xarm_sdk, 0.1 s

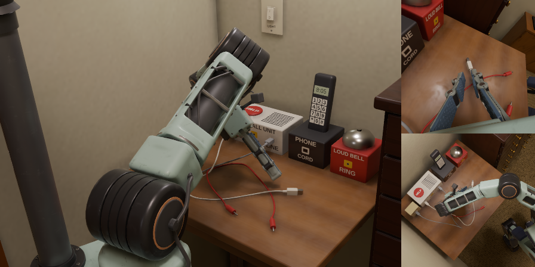R 473 328 50, 28 -63 -72, -55 -72 42, 18. Camera -122 -553 707, 37 81 -46, 89 -45 -7
arm.set_servo_cartesian([473.4, 327.8, 50.2, 149.5, -33.1, -19.4])
arm.set_gripper_position(111)

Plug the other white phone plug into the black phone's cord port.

arm.set_servo_cartesian([477.3, 324.0, 49.1, 149.6, -33.1, -19.3])
